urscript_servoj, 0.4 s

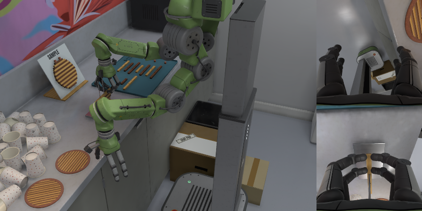R joints -36 15 54 39 127 138 -16, 500 106 81, 0 0 -100, -100 1 0, 6, tips 18 -12 130, 18 11 130, -18 11 131, -18 -12 131. L joints 62 -29 74 66 123 144 -149, 251 518 43, 0 0 -100, 87 -50 0, 126, tips 18 74 147, 18 -74 147, -18 -74 147, -18 74 147. Torso joints 774. Base. Camera -308 1288 940, 34 -75 -56, -92 -40 -3
servoj([-0.6230, 0.2679, 0.9407, 0.6804, 2.2251, 2.4144, -0.2876]) # right
rq_move(242) # right
set_thumb([0.018, -0.012, 0.130]) # right
set_index([0.018, 0.011, 0.130]) # right
set_middle([-0.018, 0.011, 0.131]) # right
set_ring([-0.018, -0.012, 0.131]) # right
servoj([1.0834, -0.5032, 1.2888, 1.1504, 2.1474, 2.5155, -2.6001]) # left
rq_move(0) # left
set_thumb([0.018, 0.074, 0.147]) # left
set_index([0.018, -0.074, 0.147]) # left
set_middle([-0.018, -0.074, 0.147]) # left
set_ring([-0.018, 0.074, 0.147]) # left
set_torso([0.774])
set_base([0.000, 0.000, 0.0000])

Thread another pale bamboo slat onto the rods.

servoj([-0.6229, 0.2639, 0.9438, 0.6830, 2.2252, 2.4151, -0.2877]) # right
rq_move(226) # right
set_thumb([0.018, -0.016, 0.130]) # right
set_index([0.018, 0.016, 0.130]) # right
set_middle([-0.018, 0.016, 0.131]) # right
set_ring([-0.018, -0.017, 0.131]) # right
